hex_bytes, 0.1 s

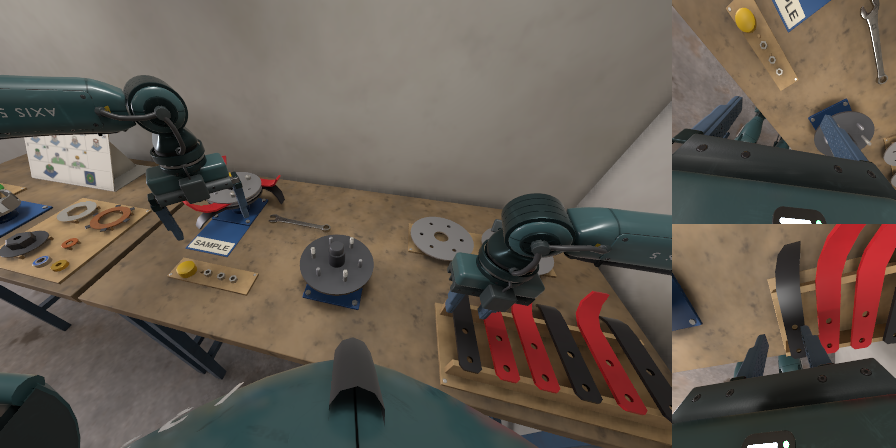R 238 403 205, 0 100 1, 98 0 -21, 46. L -238 306 333, 0 100 0, 86 0 52, 110. Base. Camera 527, 0 68 73, 100 0 0

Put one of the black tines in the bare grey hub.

7EB8368538048028219408F48039208107ED723000800800800
